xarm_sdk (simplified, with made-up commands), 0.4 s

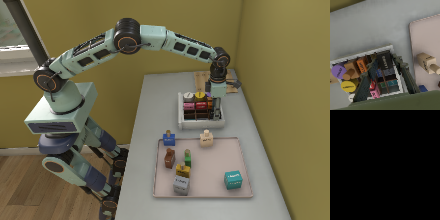R 683 49 893, 0 0 -100, 0 -100 0, 49. Base. Camera 548 -723 1589, -10 75 -65, 99 4 -10
arm.set_servo_cartesian([683.4, 49.1, 892.8, -180.0, 0.0, 0.1])
arm.set_gripper_position(305)
base.move(0.0, 0.0, 0.0)

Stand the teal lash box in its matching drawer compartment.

arm.set_servo_cartesian([684.9, 21.6, 937.2, -179.9, -0.8, 0.6])
